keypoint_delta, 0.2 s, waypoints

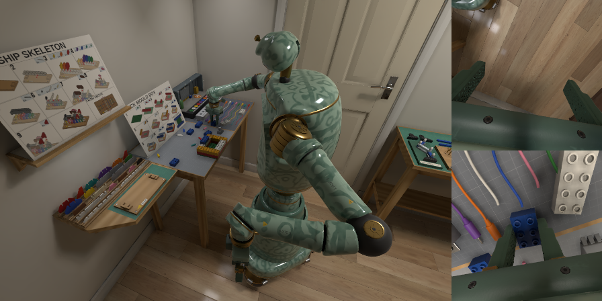R -76 772 1325, -1 100 0, 86 1 -52, 31. L 46 709 352, 0 100 0, -10 0 -100, 110. Base. Camera 792, 0 61 79, 100 0 0

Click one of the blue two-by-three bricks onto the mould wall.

R501500500525501483472501515 L500500500 B500500500
